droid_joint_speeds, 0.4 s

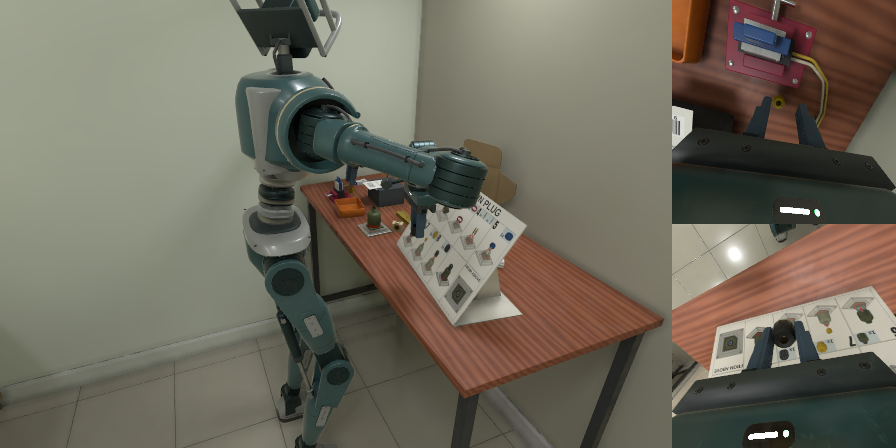R joints 78 61 -97 135 -106 82 -96, 308 -207 165, 1 0 -100, 14 99 0, 30. L joints 68 75 -99 88 -92 69 -162, 361 475 54, -17 -1 -99, -8 100 1, 35. Torso joints 480. Base. Camera -174 -1050 674, 26 85 -46, 95 -31 -3

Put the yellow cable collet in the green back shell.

[0.00, 0.00, 0.00, 0.00, 0.00, 0.00, 0.00, 0.81, -0.07, -0.09, -0.02, -0.08, -0.01, -0.09, 0.02, 0.68, 0.000, 0.000, 0.000, 0.000]
